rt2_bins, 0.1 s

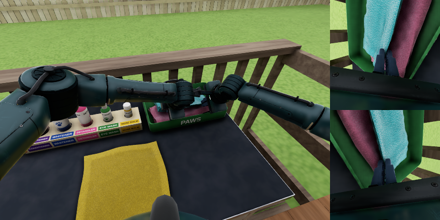R 638 -169 51, 60 15 -78, 76 20 62, 4. L 600 -17 51, 59 16 -79, -77 -20 -61, 4. Base. Head 0 42. Camera 113 0 482, 74 0 -67, 0 -100 0

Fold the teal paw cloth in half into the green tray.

0 126 128 128 128 128 128 246 127 128 128 128 128 128 246 128 128 128 128 128
